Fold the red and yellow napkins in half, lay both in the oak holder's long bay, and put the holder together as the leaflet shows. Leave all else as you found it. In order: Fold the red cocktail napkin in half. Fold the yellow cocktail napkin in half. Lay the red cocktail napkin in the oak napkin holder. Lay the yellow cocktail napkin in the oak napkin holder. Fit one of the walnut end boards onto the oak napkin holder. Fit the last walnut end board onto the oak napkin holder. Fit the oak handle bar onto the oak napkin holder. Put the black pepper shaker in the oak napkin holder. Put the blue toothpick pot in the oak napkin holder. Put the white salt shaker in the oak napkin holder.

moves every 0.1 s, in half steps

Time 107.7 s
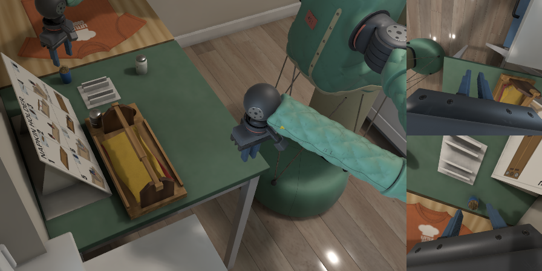C551 R395757534500600500455500411054e468708639 L544740427499600500412500453016e660712385

R493518514
R500508507500500500500
hold
hold
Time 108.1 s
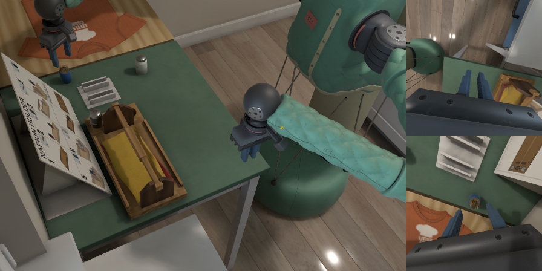C551 R394759536500600500455500411054e469709640 L544740427499600500412499453016e660712385

hold
R499498503
hold
hold
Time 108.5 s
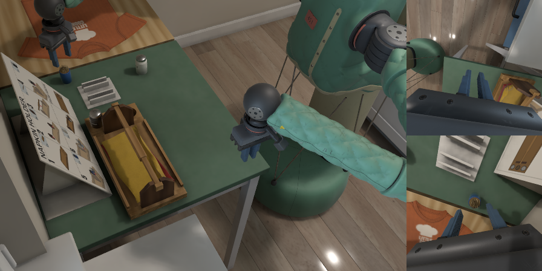C551 R394759536500600500455500411054e469709640 L544740427499600500412499453016e660712385

R499512503
R497530502
R497552502
R498558501
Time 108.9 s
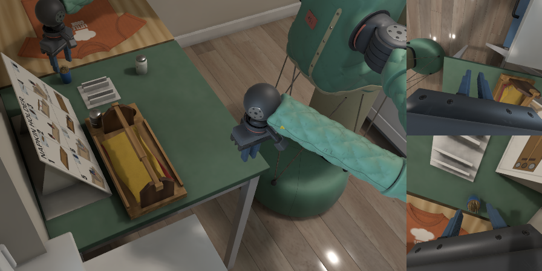C551 R394767536500600500455500411054e468712639 L544740427499600500412499453016e660712385

R501552502
R501536502
R502518503
hold
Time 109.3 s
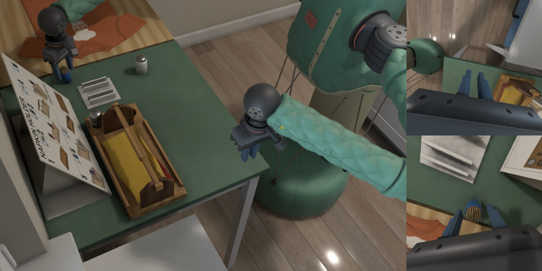C551 R394774536500600500455500411054e468716639 L544740427499600500412499453016e660712385

hold
hold
R499498503500500500496
hold
hold
